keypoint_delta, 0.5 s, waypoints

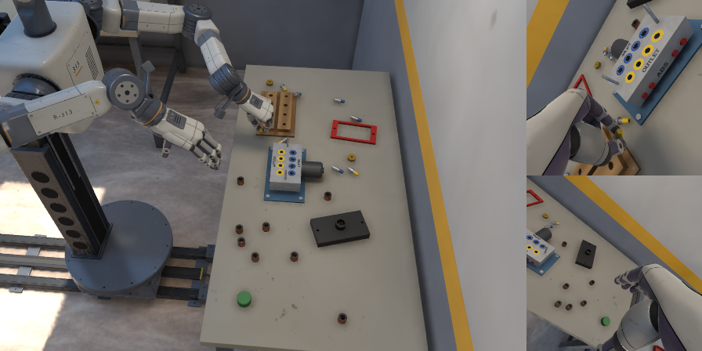R -159 772 692, 0 100 0, 100 0 -8, 96, tips 15 -12 123, 21 106 124, 4 106 125, -13 107 122, -28 104 102. L -3 1064 1071, 7 97 22, -94 -1 33, 0, tips 15 -37 125, 16 -59 126, 6 -44 66, -10 -41 59, -22 -41 54. Base. Camera 1144, 0 77 63, 100 0 0

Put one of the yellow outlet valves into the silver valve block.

R500500500 L542474468467505415475504412t501492498i501509498m500500500r499500499l501501500
